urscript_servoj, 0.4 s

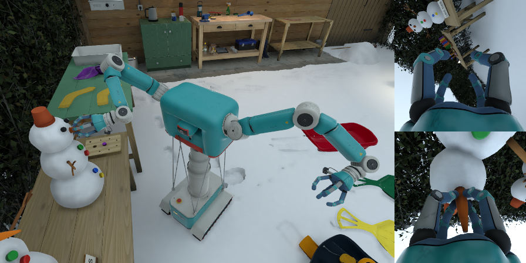R joints 137 52 -121 116 45 -92 64, 581 -256 448, 86 -50 -11, 49 72 50, 15, tips 0 -13 122, 15 0 123, 0 16 123, -13 0 122. L joints 32 132 -116 72 46 99 66, 151 712 336, 82 -39 -42, -49 -11 -86, 56, tips 0 34 123, 34 0 123, 0 -35 123, -35 0 123. Torso joints 304. Base. Camera 835 623 1028, -62 -48 -62, -62 79 1
servoj([2.3832, 0.9057, -2.1177, 2.0239, 0.7823, -1.5991, 1.1182]) # right
rq_move(224) # right
set_thumb([0.000, -0.013, 0.122]) # right
set_index([0.015, 0.000, 0.123]) # right
set_middle([0.000, 0.016, 0.123]) # right
set_ring([-0.013, 0.000, 0.122]) # right
servoj([0.5588, 2.3048, -2.0252, 1.2495, 0.8109, 1.7327, 1.1505]) # left
rq_move(142) # left
set_thumb([0.000, 0.034, 0.123]) # left
set_index([0.034, 0.000, 0.123]) # left
set_middle([0.000, -0.035, 0.123]) # left
set_ring([-0.035, 0.000, 0.123]) # left
set_torso([0.304])
set_base([0.000, 0.000, 0.0000])

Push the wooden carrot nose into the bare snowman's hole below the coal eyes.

servoj([2.3827, 0.9038, -2.1145, 2.0225, 0.7810, -1.6016, 1.1194]) # right
rq_move(229) # right
set_thumb([0.000, -0.014, 0.122]) # right
set_middle([0.000, 0.017, 0.124]) # right
set_ring([-0.014, 0.000, 0.123]) # right
servoj([0.5584, 2.3047, -2.0240, 1.2496, 0.8105, 1.7314, 1.1510]) # left
set_middle([0.000, -0.035, 0.124]) # left
set_base([0.000, 0.000, -0.0001])
